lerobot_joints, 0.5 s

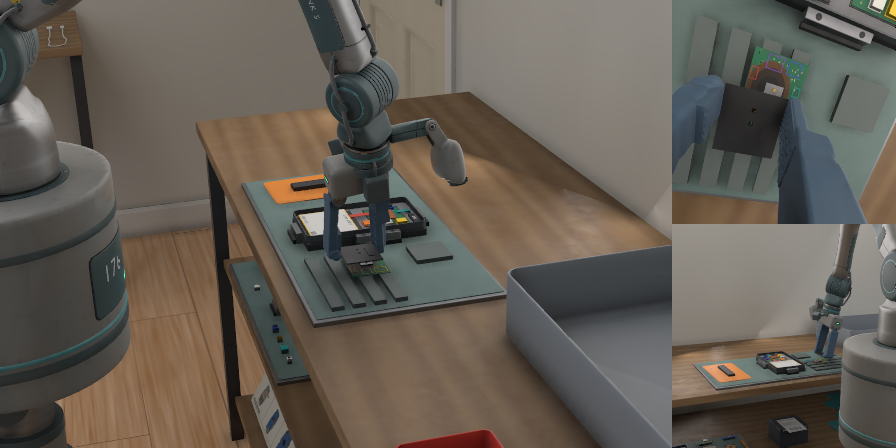R joints -7 45 115 40 21 41, 516 121 56, 3 24 -97, 95 31 10, 51. Torso joints 232. Base. Camera 574 -1356 706, -7 92 -39, 100 6 -4
{"j1.pos": -7.4, "j2.pos": 45.0, "j3.pos": 115.1, "j4.pos": 40.4, "j5.pos": 21.0, "j6.pos": 40.7, "grip.pos": 57, "t1.pos": 232.0, "forward.pos": 0.0, "left.pos": 0.0, "turn_left.pos": 0.0}

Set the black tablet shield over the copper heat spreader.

{"j1.pos": -17.8, "j2.pos": 47.6, "j3.pos": 107.6, "j4.pos": 36.2, "j5.pos": 22.3, "j6.pos": 55.6, "grip.pos": 53, "t1.pos": 232.0, "forward.pos": 0.0, "left.pos": 0.1, "turn_left.pos": 0.0}
